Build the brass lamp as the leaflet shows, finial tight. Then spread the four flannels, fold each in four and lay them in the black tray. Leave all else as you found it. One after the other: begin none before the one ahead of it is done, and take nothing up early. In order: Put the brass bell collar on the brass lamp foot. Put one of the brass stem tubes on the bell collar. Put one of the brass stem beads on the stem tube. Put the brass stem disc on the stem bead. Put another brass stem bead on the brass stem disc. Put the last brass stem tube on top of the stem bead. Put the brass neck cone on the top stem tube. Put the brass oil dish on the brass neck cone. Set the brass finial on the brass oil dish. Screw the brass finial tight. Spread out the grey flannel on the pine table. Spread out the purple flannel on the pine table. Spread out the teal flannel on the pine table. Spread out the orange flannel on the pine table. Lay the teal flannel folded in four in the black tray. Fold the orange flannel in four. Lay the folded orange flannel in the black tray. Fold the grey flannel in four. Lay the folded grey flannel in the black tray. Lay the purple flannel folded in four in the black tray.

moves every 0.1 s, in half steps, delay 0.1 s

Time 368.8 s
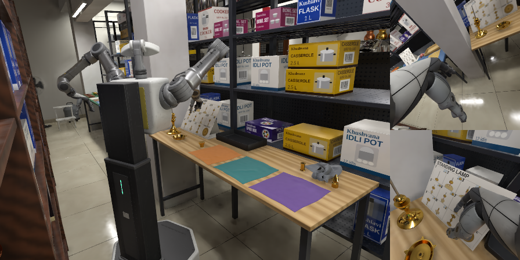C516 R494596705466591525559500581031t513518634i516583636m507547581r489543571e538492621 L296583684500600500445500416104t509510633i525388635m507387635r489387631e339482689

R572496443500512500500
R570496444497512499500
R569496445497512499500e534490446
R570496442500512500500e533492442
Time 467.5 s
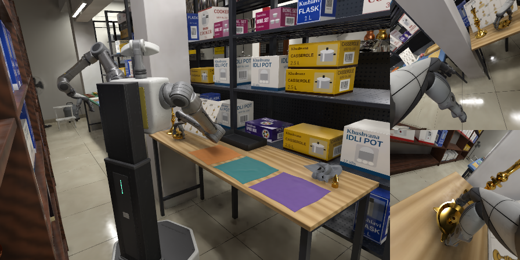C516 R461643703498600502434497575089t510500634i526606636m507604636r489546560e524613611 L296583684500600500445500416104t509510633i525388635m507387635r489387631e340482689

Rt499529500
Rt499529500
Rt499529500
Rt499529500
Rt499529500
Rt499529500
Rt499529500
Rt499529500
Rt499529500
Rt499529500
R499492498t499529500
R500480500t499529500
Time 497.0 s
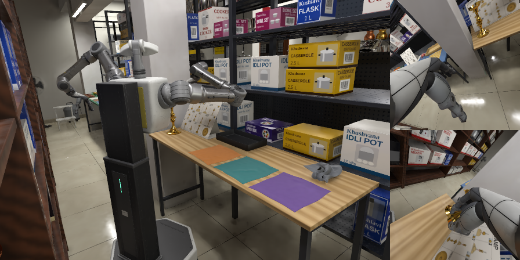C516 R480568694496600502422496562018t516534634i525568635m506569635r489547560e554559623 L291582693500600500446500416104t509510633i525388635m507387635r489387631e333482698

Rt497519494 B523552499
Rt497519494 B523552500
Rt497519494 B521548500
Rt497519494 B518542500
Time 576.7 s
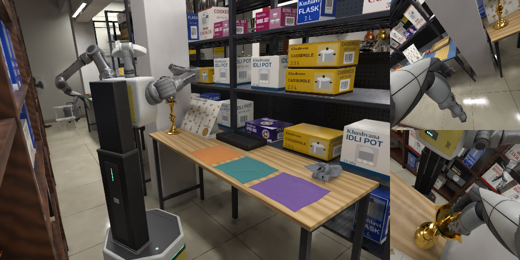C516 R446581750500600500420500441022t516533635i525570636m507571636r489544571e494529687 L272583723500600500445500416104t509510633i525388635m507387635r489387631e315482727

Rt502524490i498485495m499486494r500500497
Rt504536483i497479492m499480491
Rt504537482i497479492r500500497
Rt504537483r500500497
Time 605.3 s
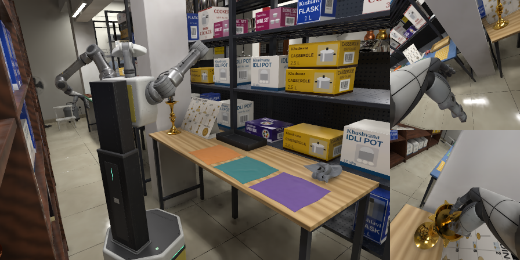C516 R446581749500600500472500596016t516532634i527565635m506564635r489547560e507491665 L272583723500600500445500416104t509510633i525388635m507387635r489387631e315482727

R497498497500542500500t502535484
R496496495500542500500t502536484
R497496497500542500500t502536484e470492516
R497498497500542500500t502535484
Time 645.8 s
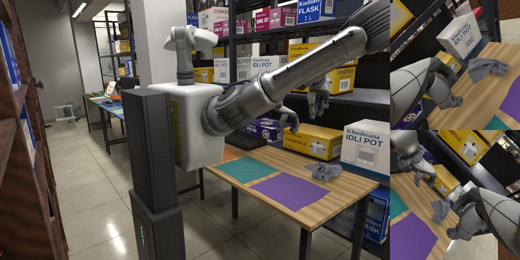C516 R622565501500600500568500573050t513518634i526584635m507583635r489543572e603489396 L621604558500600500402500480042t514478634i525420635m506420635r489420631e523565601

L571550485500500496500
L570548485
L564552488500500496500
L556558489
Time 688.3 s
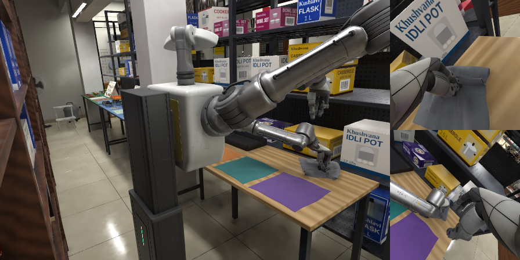C516 R622565501500600500568500573050t513518634i526584635m507583635r489543572e603489396 L655646538500600500402500478000t519447632i527444636m505458630r489449632e546583562

L507502528t504470482
L505502528t504470482
L503502529t504470482
L503502529500500500500t504470482
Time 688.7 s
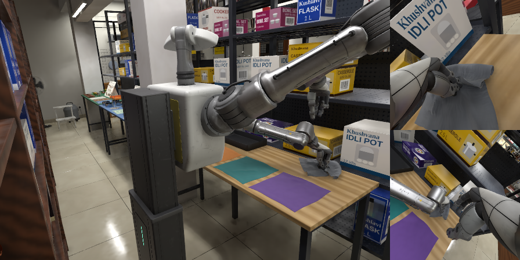C516 R622565501500600500568500573050t513518634i526584635m507583635r489543572e603489396 L657646543500600500402500478000t519447632i527444636m505458630r489449632e547582562

L498502529500502500500t504470482e502492506
L493502526500504500500t504470482e498492512
L489502526500504500500t503470482
L484502526500506500500t503470482
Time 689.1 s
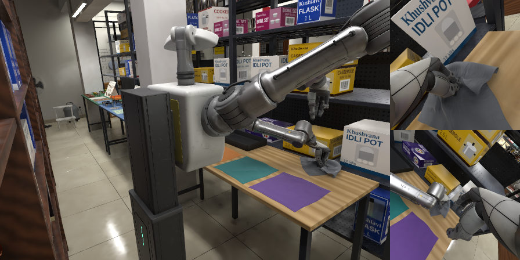C516 R622565501500600500568500573050t513518634i526584635m507583635r489543572e603489396 L657646549500600500402500481000t519447632i528443637m505458630r489449632e546580566

L482502526500506500500t503470482
L482502526500506500500t503470482
L483502528501506502500t503470482
L484502526501506502500t503470482
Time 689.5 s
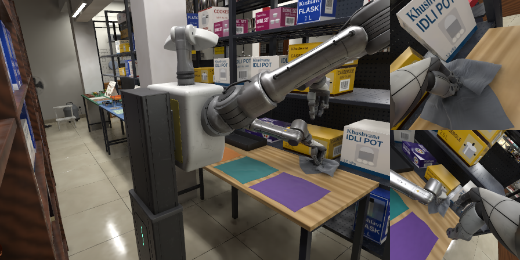C516 R621565501500600500568500573050t513518634i526584635m507583635r489543572e603489396 L654646554500600500401500485000t519447632i528443637m505458630r489449632e543580571

L484502526500506500500t503470482
L482502526500506500500t503470482
L484502524501506502500t503470482
L486502519501506502500t503470482
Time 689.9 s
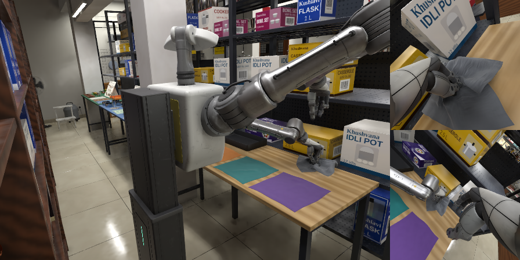C516 R622565501500600500568500573050t513518634i526584635m507583635r489543572e603489396 L651646559500600500401500490000t519446632i528443637m505458630r489449632e540580576

L490502513t503470482
Lt503470482
L494502502t503470482
Lt503470482
Lt503470482
L494496502t503470482
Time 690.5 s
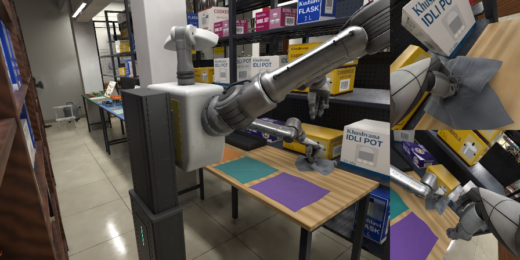C516 R622565501500600500568500573050t513518634i526584635m507583635r489543572e603489396 L650646560500600500400500491000t519446632i528443637m505458630r489449632e539580577

L494486500t503470482
L492472497t503470482
L489460494499498498500t503470482
L483462490500492500500t503470482e495486515
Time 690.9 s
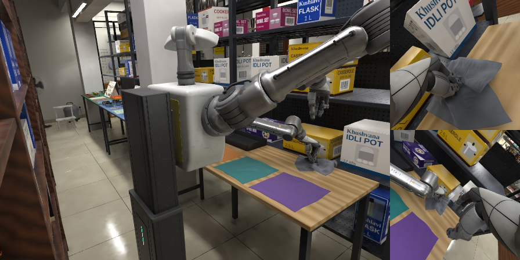C516 R622565501500600500568500573050t513518634i526584635m507583635r489543572e603489395 L649641560500600500400500491000t519446632i528443637m505458630r489449632e538578580

L476478482500482500500t503470482e495498509
L469492476500474500500t503470482
L467500470500472500500t498508503i497503499m501488505r500496500
L467502470500472500500t498508502i498502499
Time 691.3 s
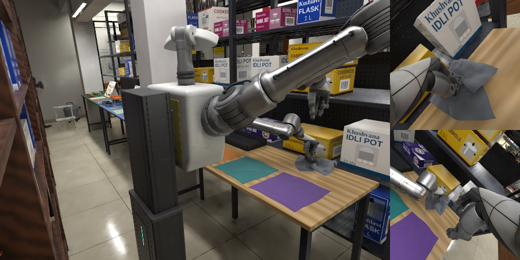C516 R622565501500600500568500573050t513518634i526584635m507583635r489543572e603489395 L643639555501600500404501474000t519447632i527443637m505456631r489448632e536580582

L465500471500470500500
L465502471501470502500t500499499i498506498m501495502
L466502473501472502500t501495497i498508497m500497501
L469510476500474500500t500502500i499504498m500495502
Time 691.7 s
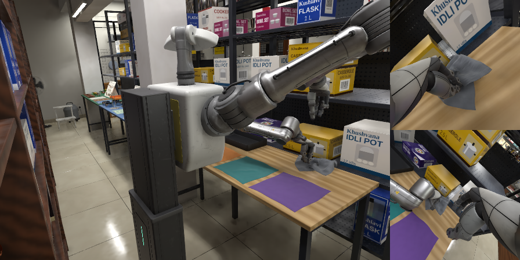C516 R622565501500600500568500573050t513518634i526584635m507583635r489543572e603489395 L636640549500600500412500453000t519449632i527442637m506451632r489445632e534586580

L477524481500478500500i499504499e505520479
L484534487501484502500m500495503e505516479
L491532493501492502500
L494520496500496500500
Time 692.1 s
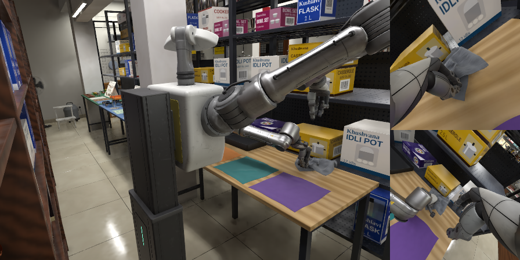C516 R622565501500600500568500573050t513518634i526584635m507583635r489543572e603489396 L633646545500600500418500442000t519450632i527442637m506451633r489445632e534590576

L496508500i498505498m500498502r500502500
Lt502489496i496514495m500503500r500504500
Lt505476489i494522491m500507498
Lt507468482i492526487m499508496
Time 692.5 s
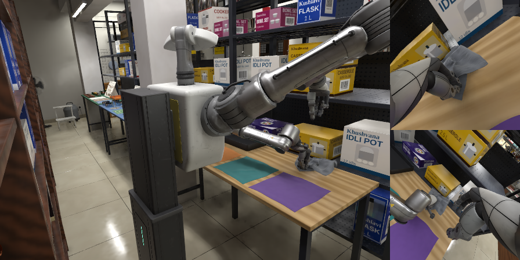C516 R621565501500600500568500573050t513518634i526584635m507583635r489543572e603489396 L633646545501600500419501441000t519450632i526444636m506453633r489448632e534590575

L494504500i492526487m499507496
L486504503501506502500t507468482
L480504504499512503500t504468482
L472504505498514501500t504468482
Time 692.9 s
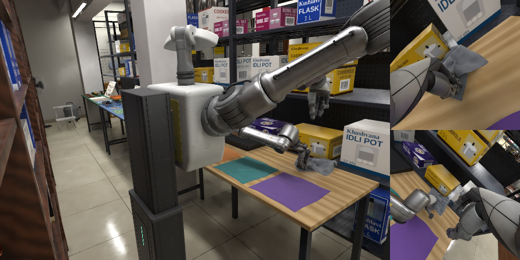C516 R622565501500600500568500573050t513518634i526584635m507583635r489543572e603489396 L631646545500600500417501445000t519449632i527445636m507454633r489449632e533590578

L467504504500516500500t504468482m498506496
L465504505501518502500t504468482
L465504505501520502500t504468481
L466504507501520502500t504469481
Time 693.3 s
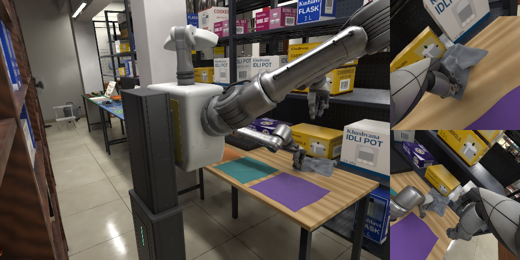C516 R621565501500600500568500573050t513518634i526584635m507583635r489543572e603489396 L625646546501600500410501456000t519448632i527444636m507453633r489449632e527591584

L467504509499520503500t504469481
L468504513499520503500t504469481
L471504514500522500500t504469482e475486534
L471504518500522500500t504469482
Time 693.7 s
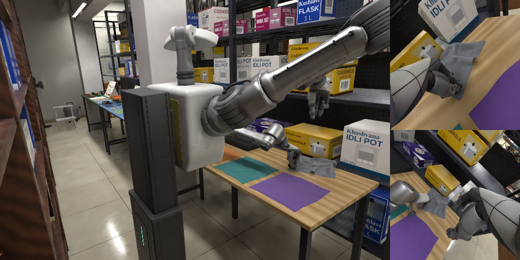C516 R622565501500600500568500573050t513518634i526584635m507583635r489543572e603489396 L619646548501600500405501470000t519448632i527444636m507453633r489449632e521589591

L471504520499522503500t504469482
L472504522499522503500t504469482
L475504523501522502500t504469482
L475504523501522502500t504469481
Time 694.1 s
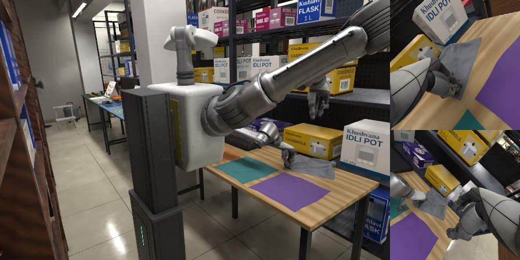C516 R621565501500600500568500573050t513518634i526584635m507583635r489543572e603489395 L614646552501600500401501486000t519448632i528444636m507453633r489449632e515586598

L475504523500522500500t504469481
L475504525500522500500t504469482
L476504527501522502500t504469482
L479504528501522502500t504469482
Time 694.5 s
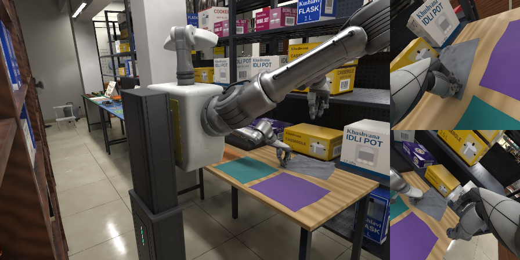C516 R621565501500600500568500573050t513518634i526584635m507583635r489543572e603489396 L610646557501600500400501502000t519448632i528444636m507453633r489449632e509582604

L479504528501522502500t504469481
L479504528501520502500t504469481
L480504525500518500500t504469482
L484504519500514500500t504469482
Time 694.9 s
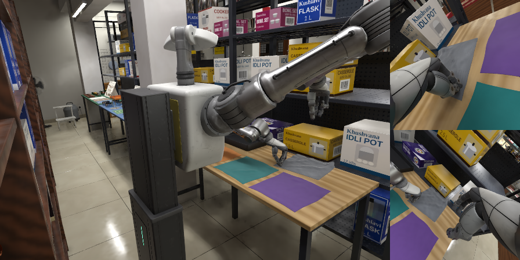C516 R621565501500600500568500573050t513518634i526584635m507583635r489543572e603489396 L606646562501600500401501517000t519448632i528444636m507453633r489449632e505577609

L488504513501510502500t504469482
L492504507t504469481
Lt504469481
Lt504469482
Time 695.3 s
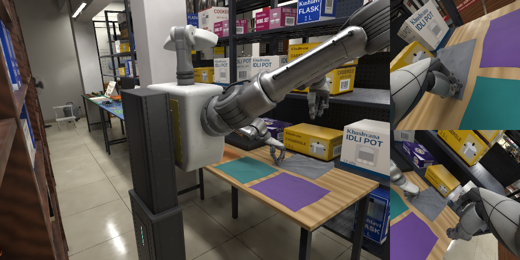C516 R621565501500600500568500573050t513518634i526584635m507583635r489543572e603489396 L605646564500600500402500521000t519448632i528444636m507453633r489449632e504575610

L497504503500500500500t504469482
Lt504469482
Lt504469481
Lt504469481
Lt504469482
Lt504469482
Lt504469482
Lt504469482
Lt504469481
Lt504469481
Lt504469482
Lt504469482
Lt504469482
Lt504469481
Lt504469481
Lt504469482
Lt504469482
Lt504469482
Lt504469482
Lt504469481
Lt504469481
Lt504469482
Lt504469482
Lt504469482
Lt504469482
Lt504469481
Lt504469481
Lt504469482
Lt504469482
Lt504469482
Lt504469481
Lt504469481
Lt504469482
Lt504469482
Lt504469482
Lt504469482
Lt504469481
Lt504469481
Lt504469482
Lt504469482
Lt504469482
Lt504469482
Lt504469481
Lt504469481
Lt504469482
Lt504469482
Lt504469482
Lt504469481
Lt504469481
Lt504469482
Lt504469482
Lt504469482
Lt504469482
Lt504469481
Lt504469481
Lt504469482
Lt504469482
Lt504469482
Lt504469482
Lt504469481
Lt504469481
Lt504469482
Lt504469482
Lt504469482
Lt504469481
Lt504469481
Lt504469482
Lt504469482
Lt504469482
Lt504469482
Lt504469481
Lt504469481
Lt504469482
Lt504469482
Lt504469482
Lt504469481
Lt504469481
Lt504469482
Lt504469482
Rt500498501i500503501m500501500 Lt504469482
Rt498491502i500511502m500507501r500499510 Lt504469482
Rt497481501i499519501m500517501r499508537 Lt504469481
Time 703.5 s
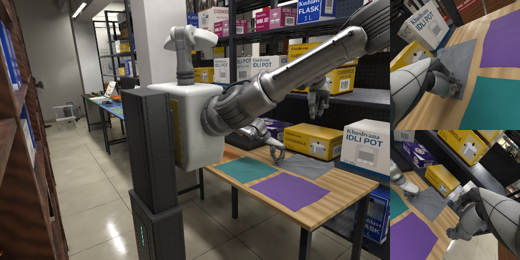C516 R621565501500600500568500573052t513517634i526586636m507584635r489543572e603489396 L605646564501600499402501521000t519448632i528444636m507453633r489449632e504575610

Rt496477499i499520500m500524501r498536556 Lt504469481
Rt497481498i499517498m500522499r499565547 Lt504469482
Ri500510498r501561522 Lt504469482
Lt504469482
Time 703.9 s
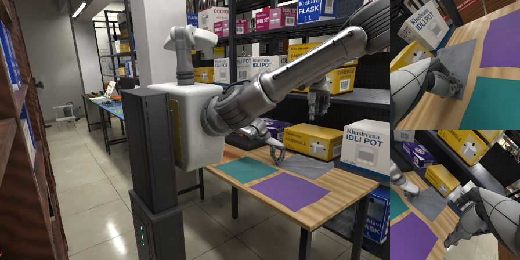C516 R621565501500600500568500573102t509492634i525610636m507610636r488590633e603489396 L605646564501600499402501521000t519448632i528444636m507453633r489449632e504575610

Rr501514498 Lt504469482
Lt504469481
Lt504469481
Lt504469482
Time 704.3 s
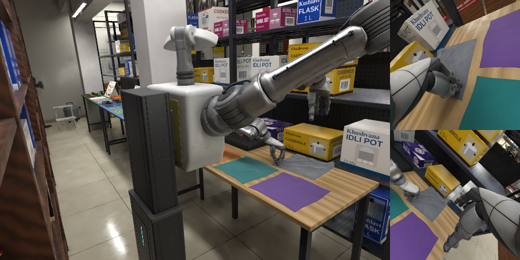C516 R621565501500600500568500573104t509490633i525612635m507613635r489613631e603489396 L605646564501600499402501521000t519448632i528444636m507453633r489449632e504575610

Lt504469482
R499502503t501504501i500498501m499498500r500498500 Lt504469482
R506514510t501507501i500495501m499495500r500495500 Lt504469481
R516530519500502500500m500495500r500495500 Lt504469481
R525548531500504500500t501504500i500496500m500495500r500495500 Lt504469481
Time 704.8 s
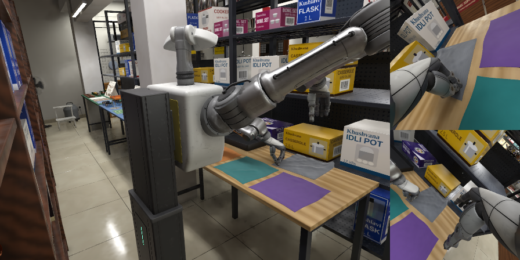C516 R623569503500600500568500573096t510496634i525608636m506609635r489609631e606490399 L605646564501600500402501521000t519448632i528444636m507453633r489449632e504575610

R532562537500506500500t500502500i500497500m500495500r500495500 Lt504469482
R533566541502506499500i500497500 Lt504469482
R533566541501506497500t500507501e535538561 Lt504469482
R533566541501506497500t500501500i500501500e532538560 Lt504469482
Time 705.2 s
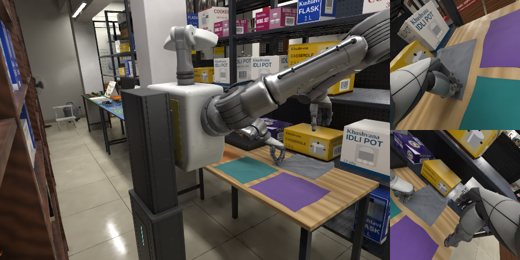C516 R631583511500600499571501570089t510499634i525604636m506604635r489604631e613497411 L605646564501600499402501521000t519448632i528444636m507453633r489449632e504575610

R534566542502506499500t500501500i499500500m500499500e532546558 Lt504469482
R535566540502506499500t500506500i500496500m500497500e528550555 Lt504469482
R535566540t500498499i500500499m500499500e526552554 L496504501t504469481
R536566542501504497500t500504500i500499500m500499500e524556555 Lt504469481
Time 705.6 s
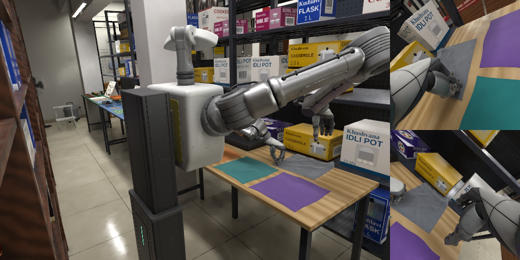C516 R639598520500600500574501567082t511504634i525602636m506602635r489604631e619507423 L605646564501600500402501521000t519448632i528444636m507453633r489449632e504575610

R536564542501506497500t499495499i500502499m500502500e520556557 Lt504469481
R533564541502506499500e517558554 Lt504469482
R533566541502506499500i500501500e514560552 Lt504469482
R531566539501506497500e511562554 Lt504469482
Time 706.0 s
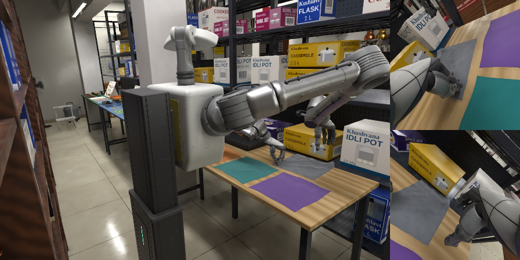C516 R647613530500600500577501564088t510499634i525604635m506604635r489604631e623519435 L605646564501600500402501521000t519448632i528444636m507453633r489449632e504575610

R529566540501506497500e507564555 Lt504469482
R526570539503506497500e504568554 Lt504469482
R523570536503506497500 Lt504469481
R519572531502506499500 Lt504469481
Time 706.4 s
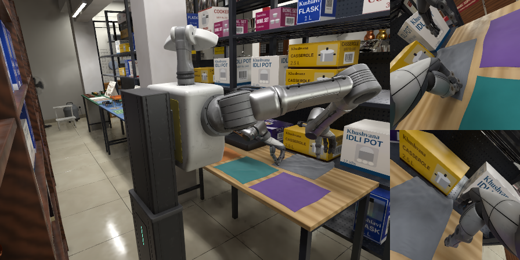C516 R653629538500600500580500561089t510499633i525604636m506604635r489604631e624532446 L605646564501600500402501521000t519448632i528444636m507453633r489449632e504575610

R514570525502504499500 Lt504469481
R508558514 Lt504469482
R502542506501502497500e496540523 Lt504469482
R501518502e497520514 Lt504469482
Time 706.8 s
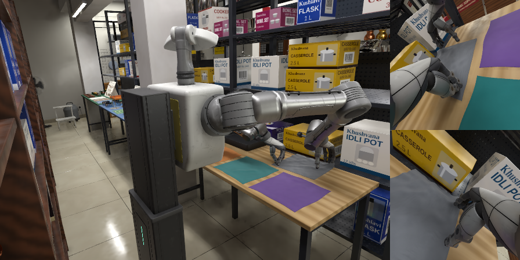C516 R655642542501600500581499559089t510499633i525604636m506604635r489604631e623543451 L605646564501600499402501521000t519448632i528444636m507453633r489449632e503575610

Re498508507 Lt504469482e506494500
R499498498 Lt504469481
Lt504469481
Lt504469481
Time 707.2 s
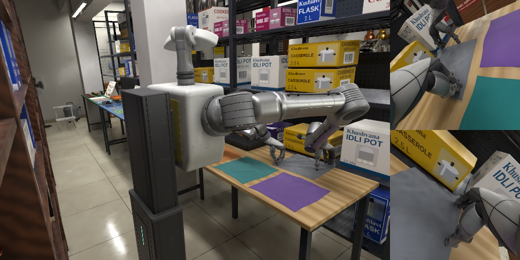C516 R655642542501600500581499559089t510499633i525604636m506604635r489604631e623544451 L605646564501600500402501521000t519448632i528444636m507453633r489449632e504574610

Lt504469482
Lt504469482
Lt504469482
Lt504469481
Lt504469481
Lt504469481
Lt504469482
Lt504469482
Lt504469482
Lt504469481
Lt504469481
Lt504469481
Lt504469482
Lt504469482
Lt504469482
Lt504469481
Lt504469481
Lt504469482
Lt504469482
Lt504469482
Lt504469481
R497500499 Lt504469481
R497504499 Lt504469482
R497508499 Lt504469482
R497510499 Lt504469482
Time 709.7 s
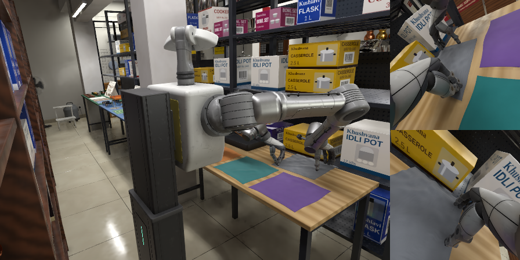C516 R655643542501600500581499559089t510499633i525604636m506604635r489604631e623545452 L605646564501600500402501521000t519448632i528444636m507453633r489449632e504574610

R497512499 Lt504469481
R499512498 Lt504469481
R499512496 Lt504469482
R497508497 Lt504469482
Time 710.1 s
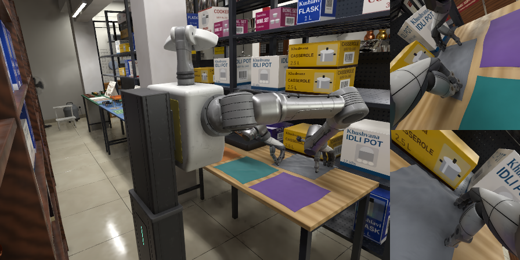C516 R655646542501600500581499559089t510499633i525604636m506604635r489604631e623548452 L605646564501600500402501521000t519448632i528444636m507453633r489449632e504574610

R497504499 Lt504469482
R499504498 Lt504469481
Lt504469481
Lt504469481
Rm501499501 Lt504469482
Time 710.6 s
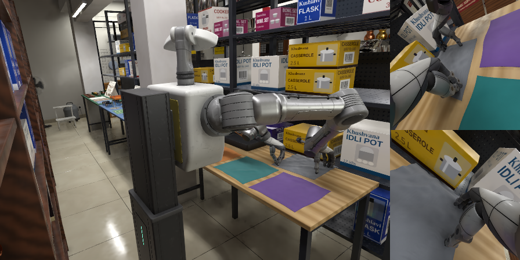C516 R655647542502600501581498559089t510498633i525604636m507604635r489604631e623548452 L605646564501600500402501521000t519447632i528444636m507453633r489449632e504574610

Lt504469482
Rt500500501 Lt504469482
Lt504469482
R497504497 Lt504469481
R495504493499502503500t500499500 Lt504469481
R492504490499504503500t500503500i500498500m500499500r500496500 Lt504469481
R489504487500506500500t500508501i500495501m499496500r500494500 Lt504469482
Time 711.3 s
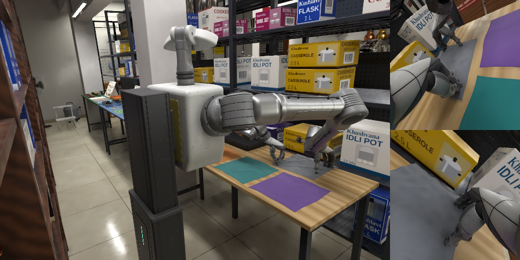C516 R655646541501600501582499558090t510499634i525604636m507605635r489604631e623548451 L605646564501600500402501521000t519447632i528444636m507453633r489449632e504574610

R487504484500506500500t500513501i500492501m499494500 Lt504469482
R487504484499506503500t500511501m500495500 Lt504469482
R488506485500506500500t499504500i500498500r500498500 Lt504469481
R490506487500506500500t499499499m500498500r500497500 Lt504469481
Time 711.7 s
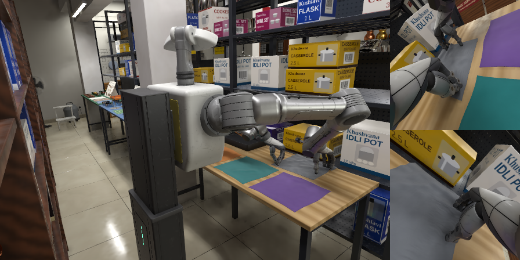C516 R653646539500600500584500554071t512510635i525596637m507600635r489599631e623548449 L605646564501600500402501521000t519447632i528444636m507453633r489449632e504574610

R491506488500504500500t499495499i500501499r500497500 Lt504469481
R495506493m500498500r500496500 Lt504469482
Rr500496500 Lt504469482
Ri500499500m500497500 Lt504469482
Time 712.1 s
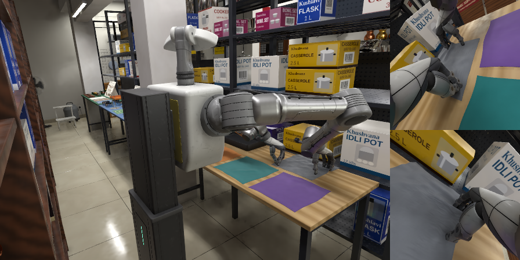C516 R652646537501600500586499552073t512508635i525597636m507599635r489594631e623548448 L605646564501600500402501521000t519447632i528444636m507453633r489449632e504574610

Lt504469481
Rt499497499 Lt504469481
Rr500499500 Lt504469481
Lt504469482
Rt500499500m500498501r500498500 Lt504469482
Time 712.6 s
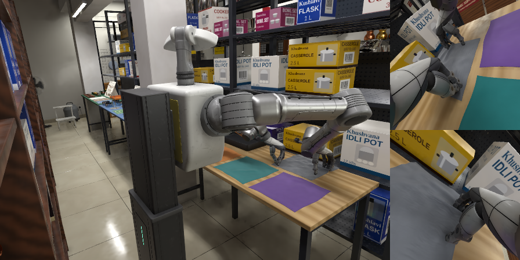C516 R652646537501600500586499552074t511506634i525596636m507597635r489592631e623548448 L605646564501600500402501521000t519447632i528444636m507453633r489449632e504574610

Lt504469482
Lt504469481
Rm500498500 Lt504469481
Lt504469481
Lt504469482
Lt504469482
Lt504469482
Lt504469481
Lt504469481
Lt504469481
Lt504469482
Lt504469482
Lt504469482
Lt504469481
Lt504469481
Lt504469481
Lt504469482
Lt504469482
Lt504469482
Lt504469481
Lt504469481
Lt504469481
Lt504469482
Lt504469482
Lt504469482
Lt504469481
Lt504469481
Lt504469481
Lt504469482
Lt504469482
L498502501t504469482
L498494501t504469481
L498482501t504469481
